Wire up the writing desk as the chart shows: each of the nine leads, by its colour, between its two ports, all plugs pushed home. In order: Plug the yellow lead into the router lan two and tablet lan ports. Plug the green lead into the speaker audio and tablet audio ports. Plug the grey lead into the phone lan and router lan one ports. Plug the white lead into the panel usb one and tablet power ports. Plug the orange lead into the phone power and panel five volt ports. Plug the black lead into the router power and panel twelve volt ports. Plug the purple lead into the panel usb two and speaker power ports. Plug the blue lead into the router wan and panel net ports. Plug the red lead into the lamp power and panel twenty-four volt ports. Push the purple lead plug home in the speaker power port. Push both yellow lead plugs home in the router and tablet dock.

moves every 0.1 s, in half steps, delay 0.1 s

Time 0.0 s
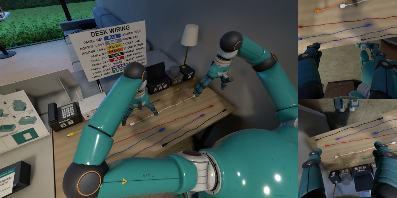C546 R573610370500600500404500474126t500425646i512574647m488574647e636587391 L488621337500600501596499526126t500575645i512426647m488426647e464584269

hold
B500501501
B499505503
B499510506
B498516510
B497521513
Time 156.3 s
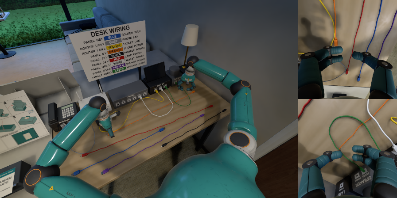C546 R564666431496600500403496522022t500480630i512518631m488519631e620621383 L444666344500600500551500414020t500519629i512482630m488482631e411622279

hold
hold
hold
hold
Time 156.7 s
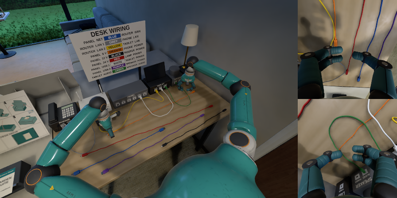C546 R563667432496600500403496522022t500480630i512518631m488519631e620621382 L444667345500600500551500414020t500519629i512482630m488482631e412622278

hold
hold
R515500509500512500500t500501500m500499500 L498504504
R530500519500526497500 L495508509
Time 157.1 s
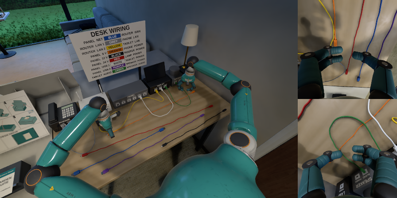C546 R564666431496600500403496523022t500480630i512518631m488519631e620621382 L444666345500600500551500414020t500519629i512482630m488482631e412622278

R539500528500534497500 L491514515
R542500528500536497500 L490518516
R545500528499538498500 L488522520
R543502529499538498500 L487524523
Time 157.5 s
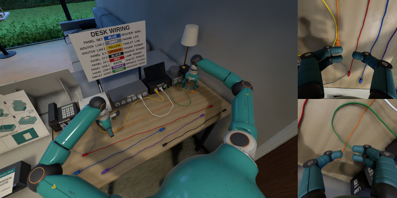C546 R573666437498600500412498547020t500481629i512518631m488518631e622621381 L442670348500600500552500414020t500519629i512482630m488482631e412623279

R541508529500538497500 L487522523
R539514528500538497500 L488520520
R537524524500538497500 L488518517
R532532521500536497500 L491514515
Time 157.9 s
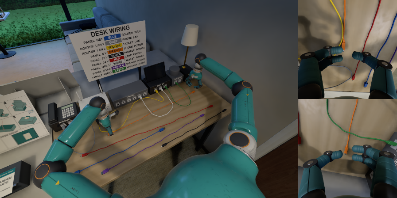C546 R582669443499600500429499570020t500481629i512518631m488518631e622622381 L439674352500600499551499414020t500519629i512482630m488482631e413626282

R525534516502528499500 L493512511
R520528512500520500500 L495510509
R512516506
hold
